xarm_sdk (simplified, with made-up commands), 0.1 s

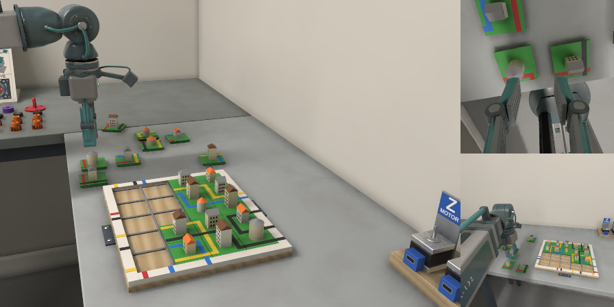R 560 62 84, 1 -1 -100, -14 -99 1, 36. Base. Camera 522 -851 404, 34 86 -38, 93 -35 2
arm.set_servo_cartesian([560.3, 61.5, 83.7, 179.7, -0.4, -8.2])
arm.set_gripper_position(319)
base.move(0.0, 0.0, 0.0)

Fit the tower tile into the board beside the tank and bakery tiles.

arm.set_servo_cartesian([549.9, 90.6, 74.7, 180.1, 0.2, 0.3])
base.move(-0.2, 0.0, 0.0)
